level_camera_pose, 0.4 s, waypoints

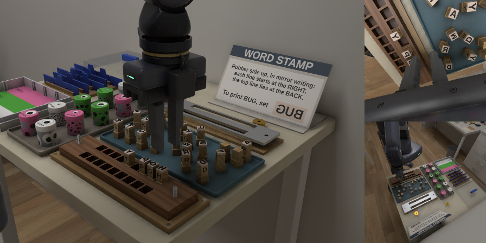R -22 260 509, -1 100 0, 77 0 64, 19. Base. Camera 333, 0 41 91, 100 -1 0
R495565377499600500577500564019 B500500500

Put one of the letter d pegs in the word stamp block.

R503565376499600500506500600019
